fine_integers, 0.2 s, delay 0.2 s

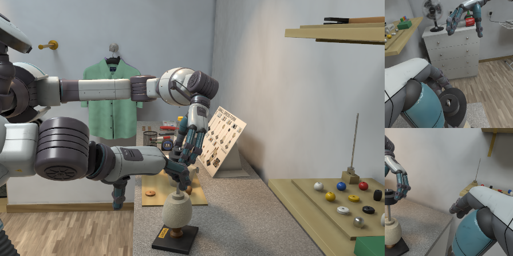R 679 -447 324, 9 52 -85, 88 35 31, 119, tips 21 -14 152, 30 130 154, 6 130 155. L 718 -109 296, -35 -16 -92, -40 92 -1, 74, tips 21 -10 153, 34 -108 155, 9 -101 154. Base. Camera 804 -1164 660, -5 97 -25, 100 7 5
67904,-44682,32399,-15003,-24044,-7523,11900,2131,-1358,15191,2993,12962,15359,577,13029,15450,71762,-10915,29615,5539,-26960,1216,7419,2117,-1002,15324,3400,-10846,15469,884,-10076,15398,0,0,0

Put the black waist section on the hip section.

67925,-44690,32340,-15004,-24040,-7516,11900,2125,-1353,15192,2996,12954,15362,572,13023,15453,71804,-10871,22300,5549,-26948,1201,5918,2227,-3137,15137,3290,-9673,15457,876,-8924,15195,-2,-5,-1
